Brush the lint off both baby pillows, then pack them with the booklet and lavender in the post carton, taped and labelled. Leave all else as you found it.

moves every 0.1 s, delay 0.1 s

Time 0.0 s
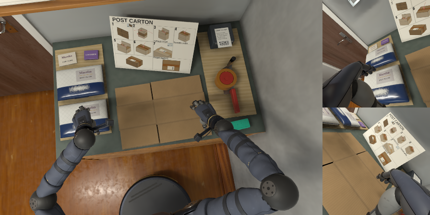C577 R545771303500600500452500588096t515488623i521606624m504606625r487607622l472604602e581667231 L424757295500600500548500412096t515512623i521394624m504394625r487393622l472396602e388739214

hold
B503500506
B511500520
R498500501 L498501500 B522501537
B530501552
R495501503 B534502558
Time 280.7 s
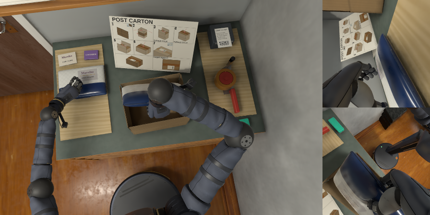C577 R497712308475579556524561425019t517523625i520558627m504557628r488557621l472555609e564691272 L385785344464562570411499455072t515497624i521410625m504409625r487409622l473411609e380748222

hold
hold
hold
hold
hold
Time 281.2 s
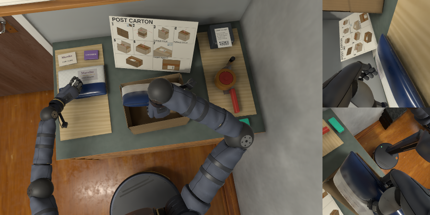C577 R497712308475579556524561425019t517523625i520558627m504557628r488557621l472555609e564691272 L385785344464562570411499455072t515497624i521410625m504409625r487409622l473411609e380748222

hold
hold
hold
hold
hold
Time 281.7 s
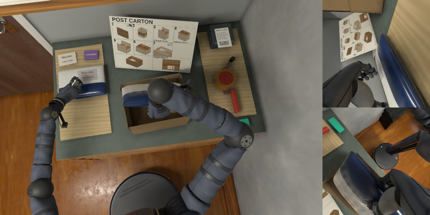C577 R497712308475579556524561425019t517523625i520558627m504557628r488557621l472555609e564691272 L385785344464562570411499455072t515497624i521410625m504409625r487409622l473411609e380748222

hold
hold
hold
hold
hold
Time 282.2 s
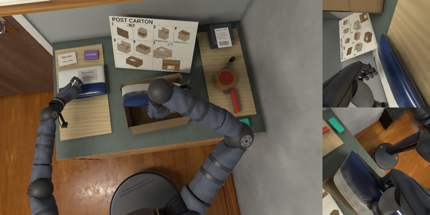C577 R497712308475579556524561425019t517523625i520558627m504557628r488557621l472555609e564691272 L385785344464562570411499455072t515497624i521410625m504409625r487409622l473411609e380748222

hold
hold
R498506503503494496500e499495499 L499513499
R495514506505488493500e496494501 L499525498500501500500
R494522508502488493500e495501504 L499524494
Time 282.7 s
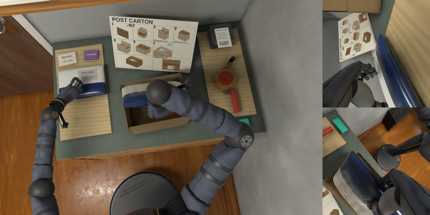C577 R497714309475578557531562428019t517523625i520558627m504557628r488557621l472555609e564690271 L385789343465562570410499455072t515497624i521410625m504409625r487409622l473411609e381749222

R495529509498491494500e494506506 L500515490
R497539510495495496500e495511507 L502508482
R498547509493498498500e497515507 L503505474
R498552507495500499500e499518506 L504504469i503501501
R499553506e502519504 L504504469
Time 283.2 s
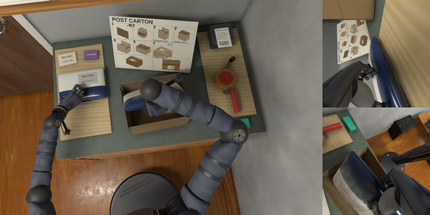C577 R495735314475584548544554428019t517523625i520558627m504557628r488557621l472555609e561694275 L386793335465561571410500456073t515497624i519408625m504409625r487409622l473411609e376755215

R499553505e502518503 L504504469i504502501
R499553504 L504503469
R499552504502499500500 L504504469i504503500
R500550503503499501500 L504503470i504504500
R500542500506500502500 L504501472i504504500
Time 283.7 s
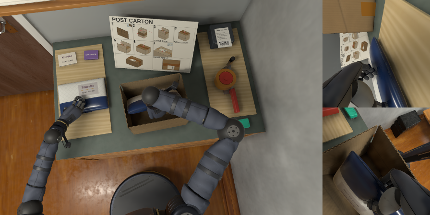C577 R494765317475584549545555429019t517523625i520558627m504557628r488557621l472555609e562705277 L388793319465561571410500456073t515497624i520408625m504409625r487409622l473411609e365761201

R500533499508500502500m500489495 L503497476
R499517499t500521495i500490496m500493496r500501500l500502500 L500489491497501499500i504503500
R498504501t499514498i500498498m500500497r500503500l500506500 L498482508494502498500
R498501503501500500500t498505499i501509499m500509497r500509500l500512500 L494481527489504496500
R499504502t498510499i500502498m500504497r500504500l500508500 L494484536487505495500i498498500
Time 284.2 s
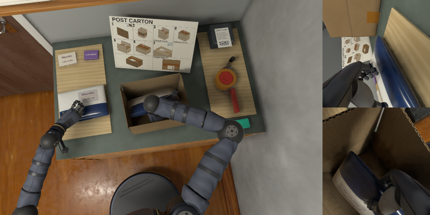C577 R494776317473579555544561434026t516521626i521563627m504561628r487561622l472559609e563710277 L388788315468566568409500457071t515497624i524412625m504409625r487409622l473411609e361760196

R499506499t498506499i500505498m500507497r500509500l501510500 L497489525492503496500i497498500
R500506496499500500500t499509498i500499498m501502497r500505500 Li497498500
R499505494496502500500t499505498i500503498m501505497r500509499l501508500 L499499499500500500500
R499505495494503499500t499505497i500500498l500504500
R499507497492504499500t499501498i500502499m500505499r500508499l500506500
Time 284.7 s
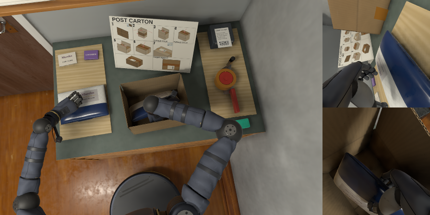C577 R493780316475581553542558431038t515521625i521575625m504574624r487573621l473573609e562711277 L387785324474574562408500461072t515497624i521410625m504409625r487409622l473411609e366751209

R500508499491504499500t499498498i500503499m500506499r500505500l500506500
R500507498491504499500t499497500i500503500m500505500r500502501
R500507497492504498500t499493500i500504500m500504501r500502501l500506500
R499508497492504498500t500493501m500501502 L500500499
R499509498492504499500t500492501i499505501m500503502r500504500l500506500
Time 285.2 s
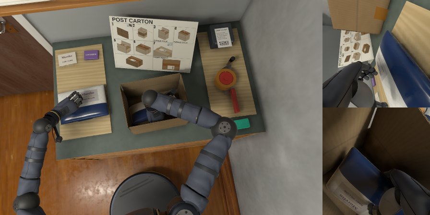C577 R494784314481589541538545419049t514517623i521581624m504581624r487580622l473581609e558713280 L387785324474574562408500461072t515497624i521410625m504409625r487409622l473411609e366751209

R500509499492504499500t501495501i500503501m500502501
R501509498492504498500t501496501i500503501m500503500r500504500l500504499
R501509498491504498500t501496500i500503500m500503499r500504500l500504499
R501509499491504499500t501496500i500504500m500504500r500504500l500505499
R500508499492504499500t501495500i500505500m500504500r500505500l500505499
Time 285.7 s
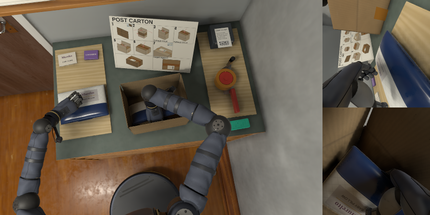C577 R494789312486595527533531411063t515507624i521586625m504585625r487585622l472589608e554715282 L387785324474574562408500461072t515497624i521410625m504409625r487409622l473411609e366751209

R501505499492505498500t501495500i500505500m500504500r500504500
R502504499491505498500t501494500i500506500m500505500r500505500l500503499
R502504499491504498500t501495500i500506500m500505500r500505500l500503499
R501504499491504498500t501496500i500506500m500505500r500505500l500504498e490503504
R502504499491504498500t501496500i500506499m500505500r500505500l500504498e491502503
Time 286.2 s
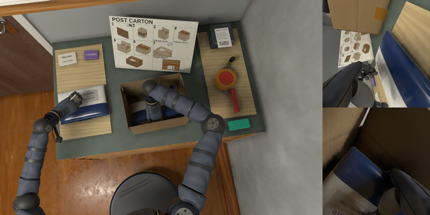C577 R495791311490599514526516405082t515497624i521595625m504592625r487593622l472596606e550718283 L387785324474574562408500461072t515497624i521410625m504409625r487409622l473411609e366751209

R502505499491505498500t501497500i500505499m500505500r500504500l500503498e491504503
R502504499491504498500t502497500i500506499m500507499r500505500l500505497
R502500500t502499501m499508500r500504500l499506497
R500494501498501499500t503500501i500504500m499510499r500504500l499507496
R500490502t503501501i500503500m499510499r500504500l499507496
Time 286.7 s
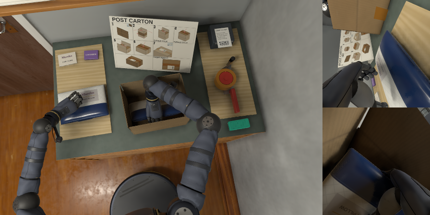C577 R495791310492600502521504402096t514488623i521604624m504599626r487600622l473600604e546719285 L387785324474574562408500461072t515497624i521410625m504409625r487409622l473411609e366751209

R500490503t504500500i500503499m500510499r500505500l499507496
R500490504i499500500m500509499r500505500l499507496
R500486503t502504501i500496501m500497500r500496500l499498501
R500470501501501500500t499511502i500489501m500486500r500489500l500490506
R501453500503501501500i500491501m500485501l500490506e510477496
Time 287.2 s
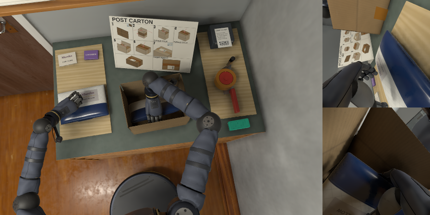C577 R495783312493600502521504402096t517489623i521603625m504607625r487602622l472604602e546717285 L387785324474574562408500461072t515497624i521410625m504409625r487409622l473411609e366751209

R502445499504500501500t499508501i500495500m500494500r500496500
R502445499504500501500t499503500r500497500l500496502
R501446499504500501500t500507501i500496501m500498500r500496500l500496501
R501446499504500500500t500502500i500498500m500496500r500499500l501500500e503478496
R501446499505500500500t500505500i500497500m500498500l500501499e502471494
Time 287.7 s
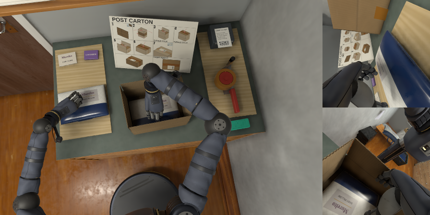C577 R496754312491599510520512403079t515501625i521594626m504596625r487592622l472593608e551706282 L387785324474574562408500461072t515497624i521410625m504409625r487409622l473411609e366752209

R501449499504500501500t500498499i500500499m500498500e500467493
R501469499502500500500t500504500i500499500m500498500e499478495
R500490500t500497500i500501500m500499500
R500501501500500500500t500498500
hold
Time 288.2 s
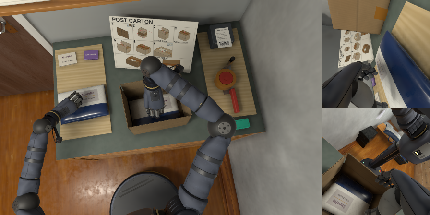C577 R496737312490598515520517403076t515502625i521593626m504593625r487593622l473591608e551694280 L387785324474574562408500461072t515497624i521410625m504409625r487409622l473411609e366751209

hold
hold
L500499499
R501500499 L501499500
L500499500
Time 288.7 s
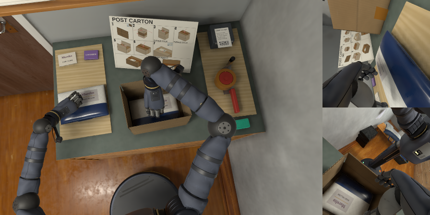C577 R496737312490598515520517404078t515500625i521593626m504593625r487593622l473591608e552694280 L387785324474574562408500461072t515497624i521410625m504409625r487409622l473411609e366751209

hold
hold
hold
L500500500
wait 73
R483500485506502501500 L499511502501496501500
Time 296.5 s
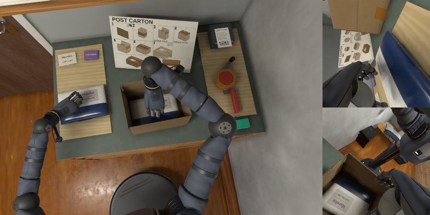C577 R496737311490598515520517403078t515500625i521593626m504593625r487593622l473591608e552694280 L387784324474574562408500461072t515497624i521410625m504409625r487409622l473411609e366751209

R466501469512503501500 L498521504502492501500
R459501462515503501500e499490497 L499522499501494500500
R459500462515503502500e493486498 L501517493499498499500
R459501463514503503500e487487501 L504510484496500498500
R459501464514503503500e480484502 L508505476493501497500i501500500
